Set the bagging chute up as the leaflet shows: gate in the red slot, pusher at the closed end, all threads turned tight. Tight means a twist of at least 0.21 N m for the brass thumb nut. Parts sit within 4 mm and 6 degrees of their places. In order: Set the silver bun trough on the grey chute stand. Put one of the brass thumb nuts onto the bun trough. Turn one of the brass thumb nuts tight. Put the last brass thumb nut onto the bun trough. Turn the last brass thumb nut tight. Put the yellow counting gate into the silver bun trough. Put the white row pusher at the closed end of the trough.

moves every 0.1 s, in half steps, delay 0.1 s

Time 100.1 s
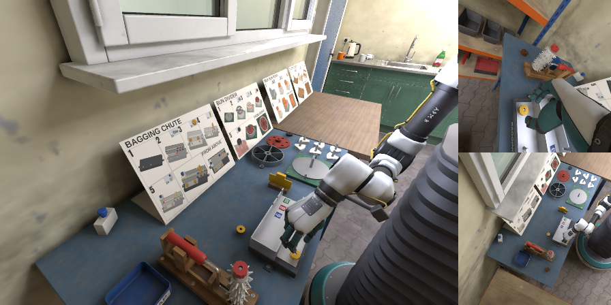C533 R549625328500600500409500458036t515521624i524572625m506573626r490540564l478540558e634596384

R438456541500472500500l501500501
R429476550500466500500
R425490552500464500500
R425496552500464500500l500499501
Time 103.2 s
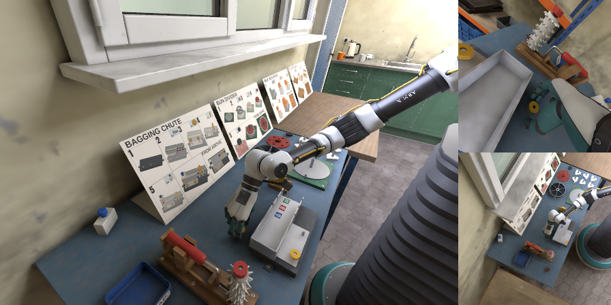C533 R514646352500600500444500417041t515519624i524575625m506575625r490540566l478539560e599578398

Rt500510500i500488500m500489500
Rt500499500i500495500m500499500
Rt500503499i500500499m500498499
Rt501511497i499499499m500495497r500500498l501501498
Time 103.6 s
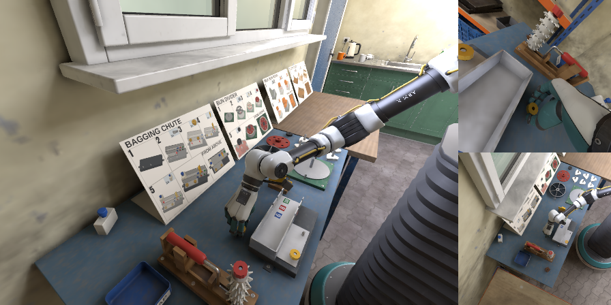C533 R514645352500600500444500417022t515526625i524563626m506565626r490540566l478539560e599578398

Rt502514496i499497498m500494497r500500497
R503492499t501512497i499496499r500500497l501500497
R504474497i499495499m500493498r500500497l501500497
R504452497500498500500r500500497
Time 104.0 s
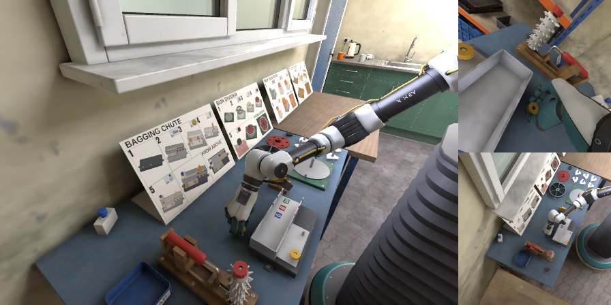C533 R514646352500600500444500417021t516529624i524564625m506565625r490540563l479539558e600578398

R505426498500494500500r500500497l500500498
R515414497498486499500r500500497l500500498
R537424495498470499500t500512497i499494498m500492497l500500498
R558446491500452500500t500514496r500501497l500501498
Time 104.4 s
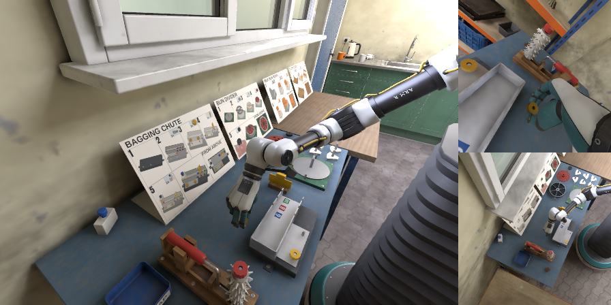C533 R515632352500600500449500414021t516528624i523564625m506565626r490540560l479539554e599574406

R568468490500440500500t501516496i499493498m500491496l500501498
R569482488498438499500t501517495m499490496
R570490489499438497500r499501499l500501499
R569494488499438497500l500501499
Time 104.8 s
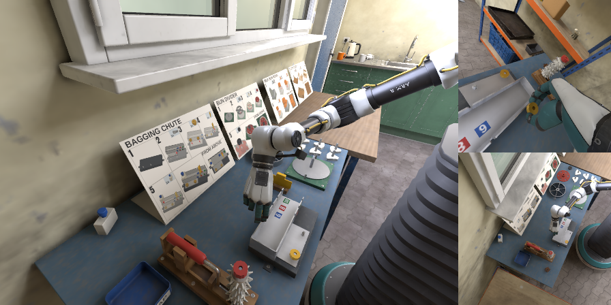C533 R528625350499600500485500401020t515529624i523564625m506565626r490541557l479541552e598568414

R569496488500436500500
R569496488500436500500r500501499
R571496487499436497500
R571498487499438497500
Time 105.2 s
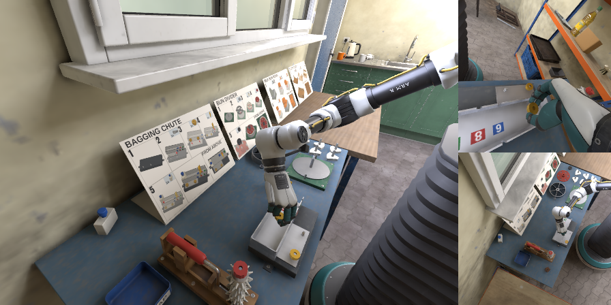C533 R542625348499600500530500405020t515529624i523564625m506564626r490542556l478542551e598569414

R566504489500440500500
R560508490500444500500
R549512491501456498500
R533514493501472498500
